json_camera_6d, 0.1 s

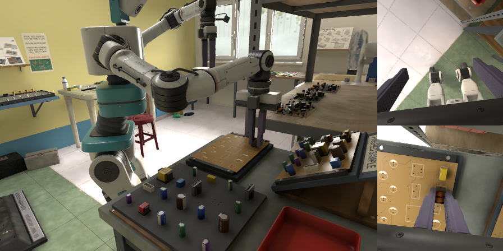R 222 53 761, 4 94 33, 78 18 -61, 17. L 92 -284 1077, 4 94 34, 16 32 -93, 128. Base. Camera 1217, -4 -94 -34
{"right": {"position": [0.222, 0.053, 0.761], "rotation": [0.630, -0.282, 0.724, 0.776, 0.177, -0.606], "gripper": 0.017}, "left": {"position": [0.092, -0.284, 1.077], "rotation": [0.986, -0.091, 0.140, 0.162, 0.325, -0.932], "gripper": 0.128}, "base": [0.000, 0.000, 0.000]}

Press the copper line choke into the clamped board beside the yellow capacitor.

{"right": {"position": [0.223, 0.070, 0.767], "rotation": [0.630, -0.280, 0.724, 0.776, 0.181, -0.605], "gripper": 0.000}, "left": {"position": [0.093, -0.283, 1.077], "rotation": [0.986, -0.090, 0.140, 0.162, 0.325, -0.932], "gripper": 0.128}, "base": [0.000, 0.000, 0.000]}
